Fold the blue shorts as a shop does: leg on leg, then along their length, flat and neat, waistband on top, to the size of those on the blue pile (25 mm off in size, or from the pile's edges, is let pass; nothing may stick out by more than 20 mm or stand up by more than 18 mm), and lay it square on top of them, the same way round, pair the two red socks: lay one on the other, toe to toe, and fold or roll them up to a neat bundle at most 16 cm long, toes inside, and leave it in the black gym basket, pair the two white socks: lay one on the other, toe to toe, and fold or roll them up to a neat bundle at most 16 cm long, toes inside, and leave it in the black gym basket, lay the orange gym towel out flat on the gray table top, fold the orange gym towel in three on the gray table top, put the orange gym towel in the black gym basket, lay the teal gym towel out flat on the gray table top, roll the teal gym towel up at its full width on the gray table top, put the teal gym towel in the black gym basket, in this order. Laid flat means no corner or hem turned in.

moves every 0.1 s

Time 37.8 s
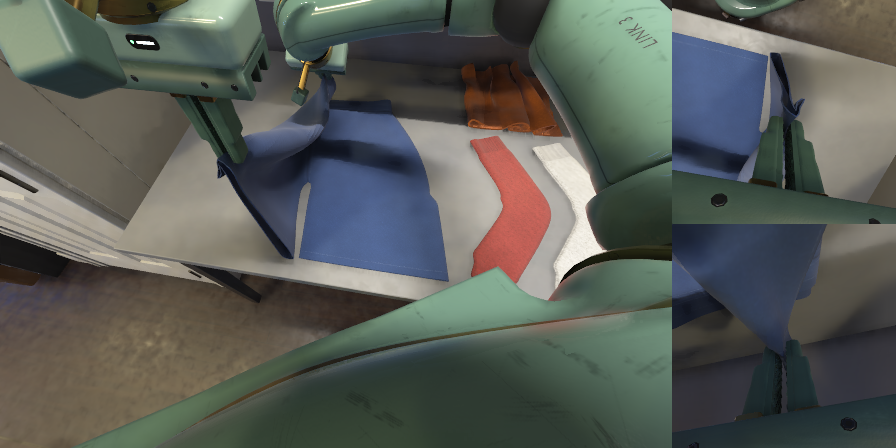C563 R492588388511574566401500516006e552529326 L470549291500600500401500516005e404497262 E479563

R484499502 L484499502 B491486500
R485499502 L485499503e489506496 B491487500
R485499502 L485500503 B491487500
R485499502 L485500502 B492487500
R486499503 L486499502 B492487500
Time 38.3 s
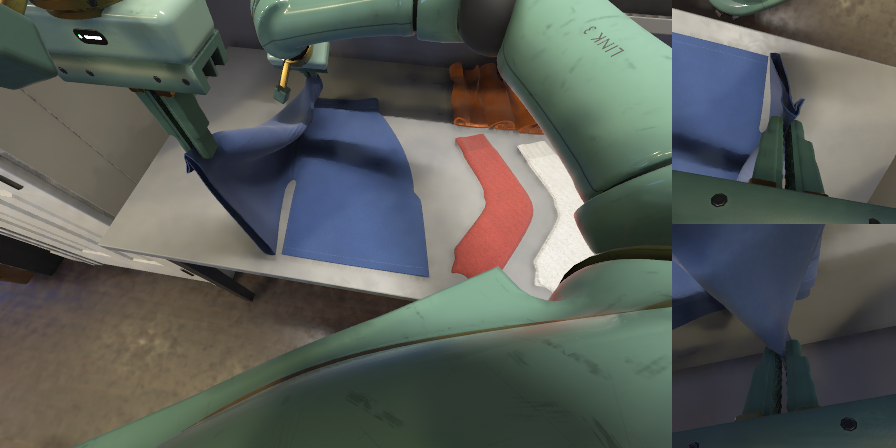C563 R484588390511574566401500516006e542531326 L462549293500600500401500516005e398500259 E479563

R487499503 L486499503 B492488500
R486499501 L486499502 B492488500
R486499501 L487499502 B492488500
R488499502 L488499502 B493489500
R489499502 L488499502 B493489500
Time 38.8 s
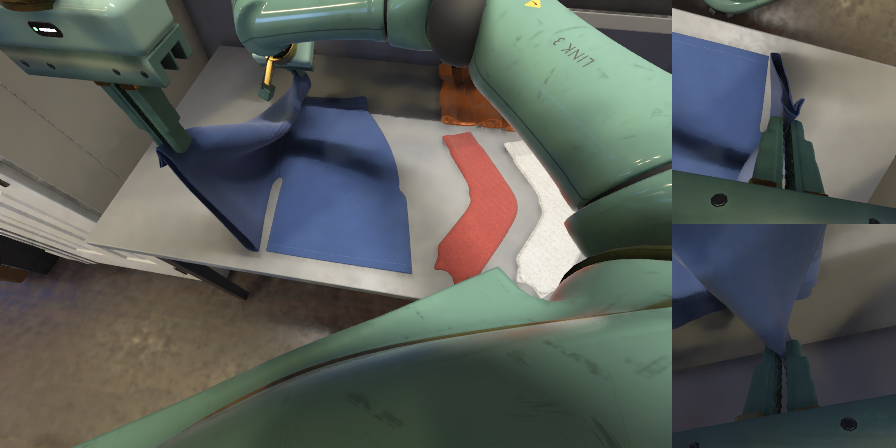C563 R477588391511574566401500516006e534533324 L454549295500600500401500516005e393501256 E479563

R488500502 L488500502 B493490500
R489499501 L490499501 B494491500
R489499501 L490499501 B494491500
R490500501 L490500501 B495491500
R492499501 L491499501 B495492500
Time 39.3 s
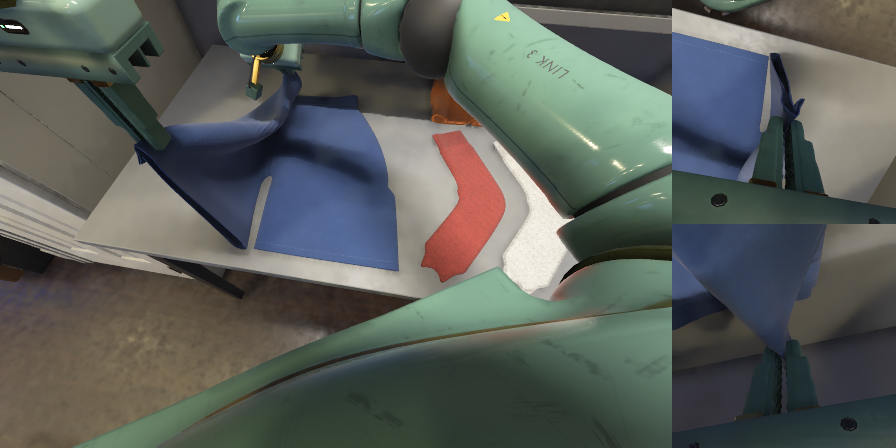C563 R471588392511574566401500516006e527535321 L449549296500600500401500516005e390503254 E479563

R492499501 L492499501 B495492500
R492499501 L493499500 B496493500
R493499501 L494499501 B496494501
R494499501 L493500501 B496495500
R495499500 L495499500 B497495500
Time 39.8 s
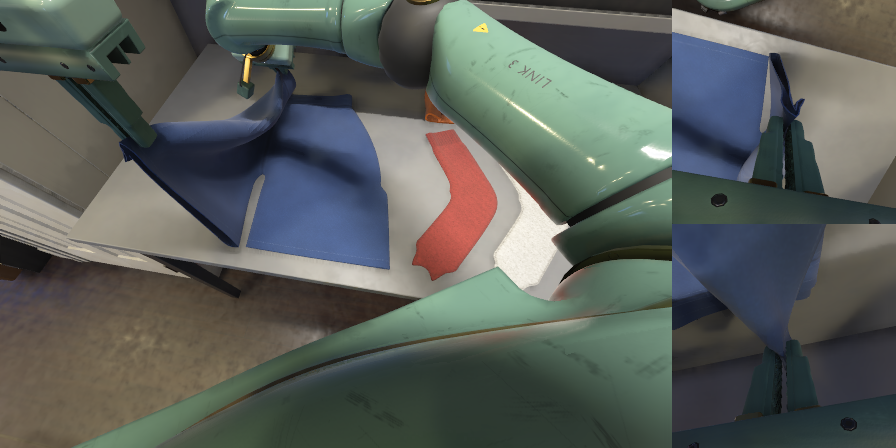C563 R467588393511574566401500516006e521536319 L445549297500600500401500516005e388504252 E479563

R496499500 L496499500 B497496500
R496500500 L497499500 B498497500
R497499500 L496499500 B498497500
R497499500499500500500
L500499499 B499498500
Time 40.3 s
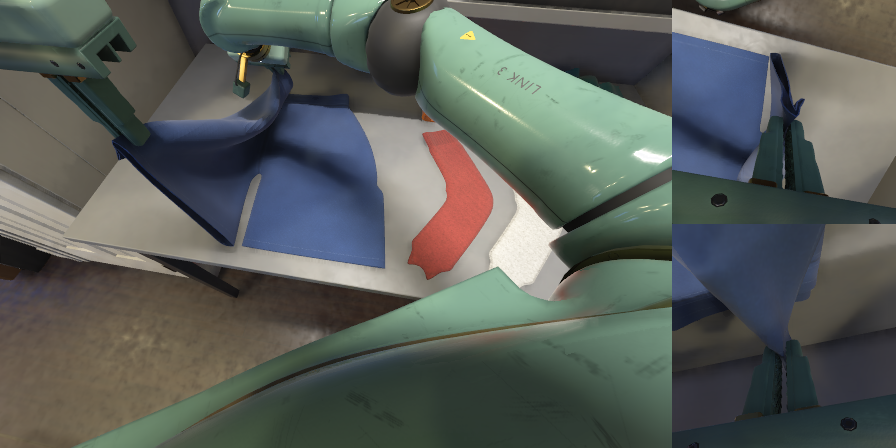C563 R465588393511575566401500516006e518537317 L443549297500600500401500516005e388504251 E479563

L499500499
hold
L500499499
hold
hold
hold
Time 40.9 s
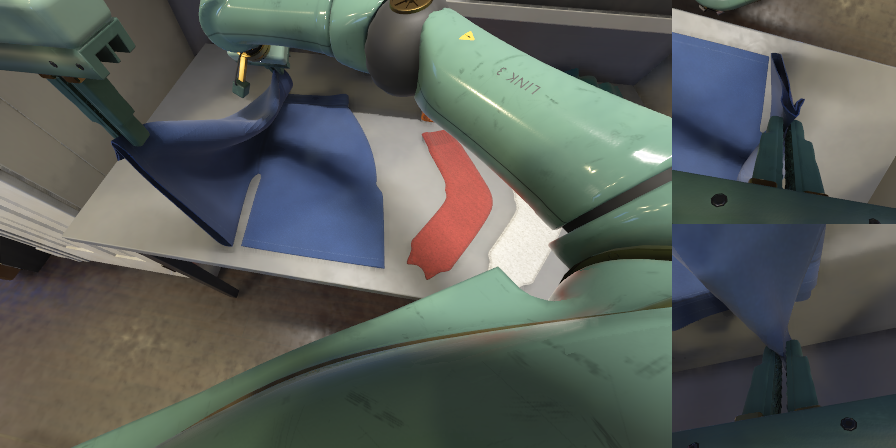C563 R465588393511575566401500516006e518537317 L443549297500600500401500516005e388504251 E479563

hold
hold
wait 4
R502499499 L506500498
R505500499 L512501497
R507500499 L515502497
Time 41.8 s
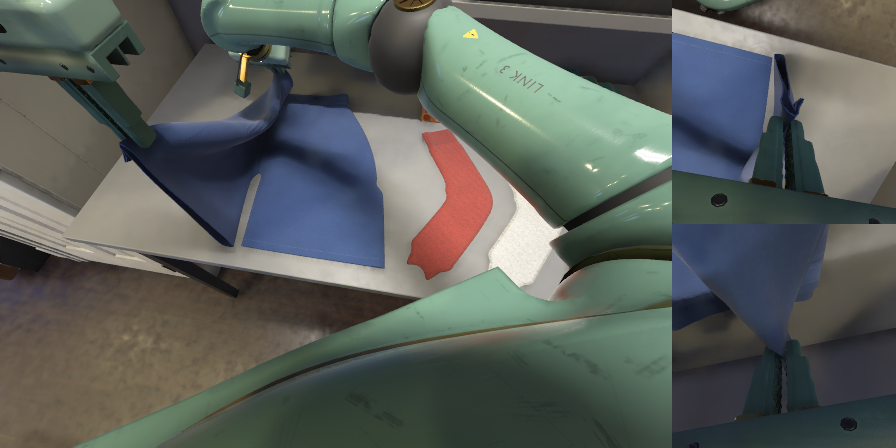C563 R466588393511575566401500516006e520537318 L445550297500600500401500516005e389504252 E479563

R506500499 L516502496
R507500499 L517503496
R507500499 L519504496
R508500500 L520505496
R509501499 L520506495
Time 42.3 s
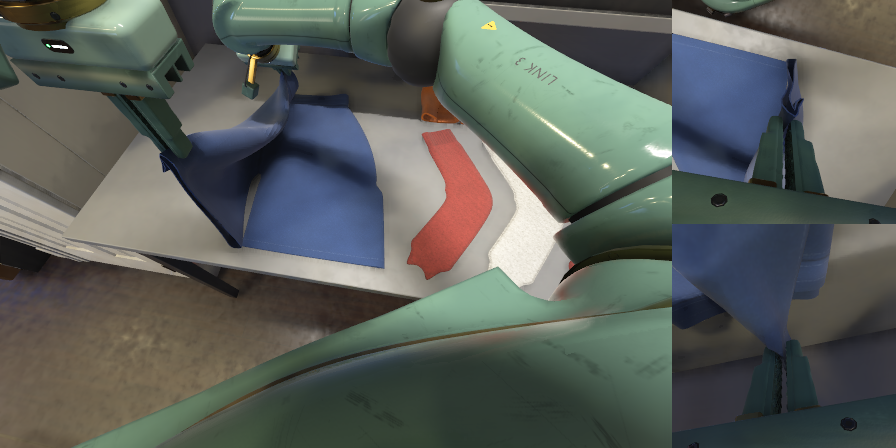C563 R469589393511575566401500516006e525536320 L455552295500600500401500516005e394502257 E479563

R509501500 L520506495
R509501500501500500500 L521507496
R509502501 L522509496
R509503502 L522511495
R510503502 L522513495
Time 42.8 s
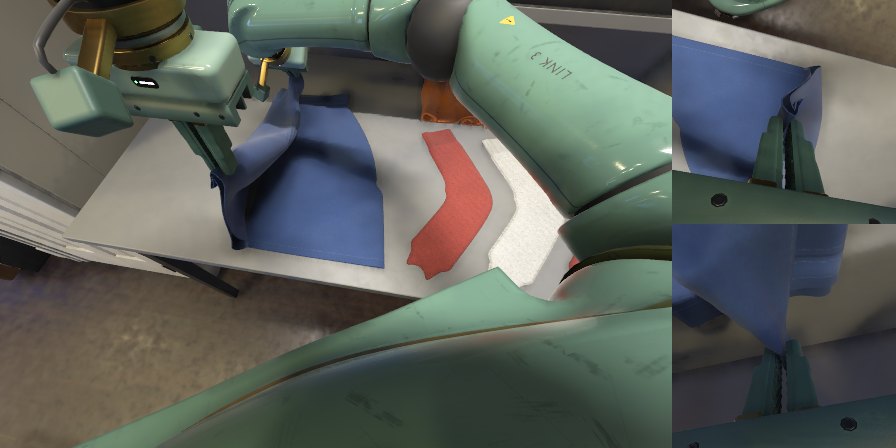C563 R474590394511574566401500516006e530536322 L467557293500600499401500516005e401503263 E479563

R510503501 L522515496
R510504501 L523518496e516510515
R510504502 L522519495e515512515
R510504502 L522519495e515511513
R510504502 L521520496e516512513
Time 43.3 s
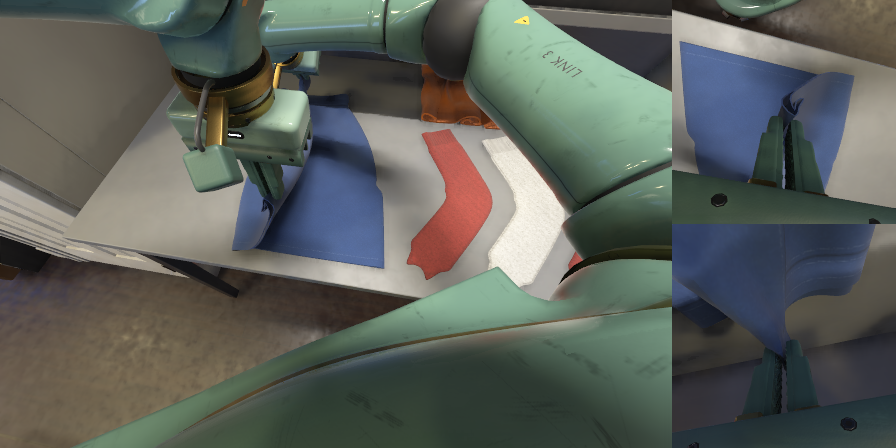C563 R480593395511574566401500516006e536537324 L479568291500600500401500516005e410507270 E479563

R509505502 L521520496
R509505503 L520520496
R509504502 L519520496
R510505502e506499500 L519521495
R509505503 L518520496
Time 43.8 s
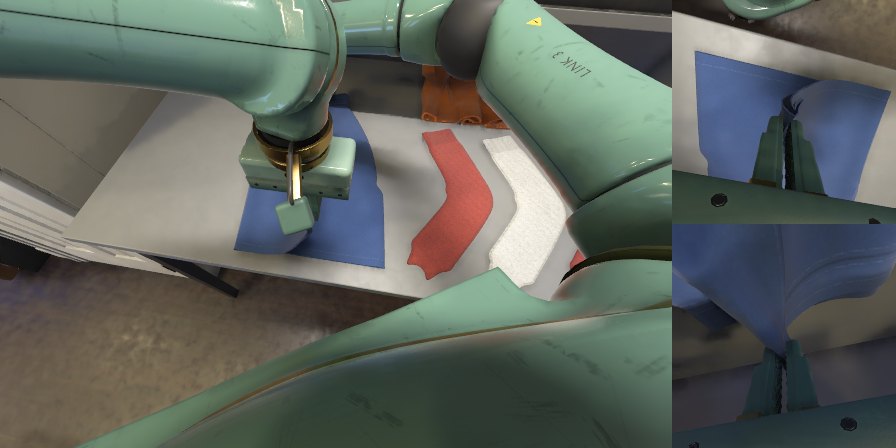C563 R485596396511574566401500516006e540537325 L490579289500600500401500516005e420514277 E479563

R508505503 L517520496
R508506503 L516521496
R508505503 L516521496
R508505503 L515520496e513516506
R507505503 L514519497e513518506
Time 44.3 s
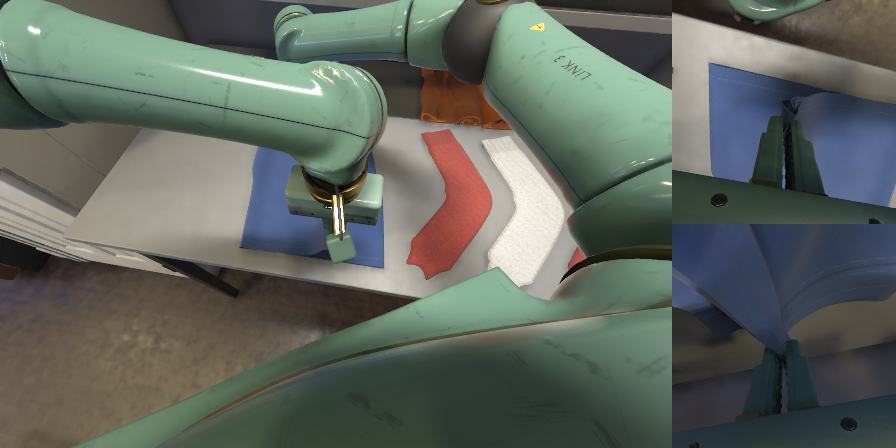C563 R489600398511574566401500516006e542539325 L499592288500600500401500516005e428521281 E479563

R506505503 L512519497
R505505503 L511518497
R505504502 L510516497
R505504502 L509516496
R504505502 L508515497
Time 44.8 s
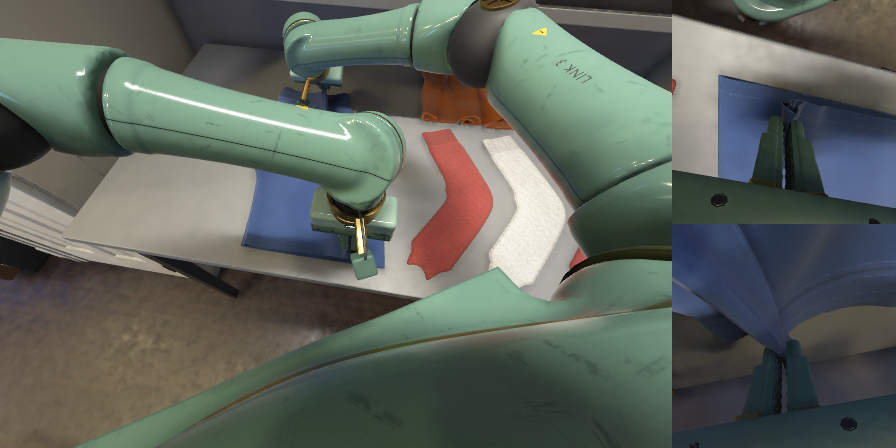C563 R492602399511575566401500516006e544540326 L505601287500600500401500516005e435528283 E479563

R504505502 L507514497
R504504502 L507513497
R503503502 L506511497
L503506497
hold
